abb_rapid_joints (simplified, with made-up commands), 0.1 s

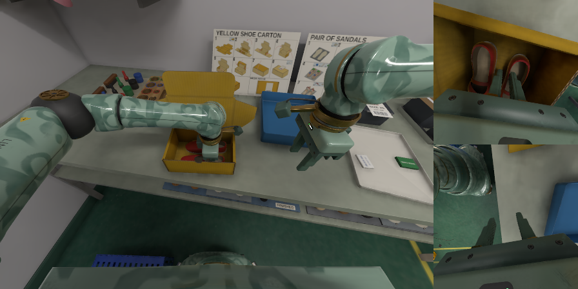R joints 126 54 -110 133 133 -97 15, 365 -206 184, -1 0 -100, 100 0 -1, 44. L joints 92 15 -101 96 102 -91 19, 472 15 29, 11 -2 -99, -99 4 -11, 16. Torso joints 287. Base. Head 0 52. Camera 162 0 495, 61 0 -79, 0 -100 0
T_ROB_R: MoveAbsJ [126.3,53.5,-110.0,133.1,133.0,-97.0,15.3], v10, fine, tool0;
T_ROB_R: g_MoveTo 44.3;
T_ROB_L: MoveAbsJ [92.1,14.8,-101.1,95.9,101.9,-90.9,18.8], v10, fine, tool0;
T_ROB_L: g_MoveTo 16.1;
Set_torso [287.3];
Set_base [0.0,0.0,0.0];
Set_head [-0.1,52.1];

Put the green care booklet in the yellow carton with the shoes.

T_ROB_L: MoveAbsJ [92.5,15.0,-101.0,96.4,102.4,-91.1,19.0], v20, fine, tool0;
Set_head [0.1,52.0];
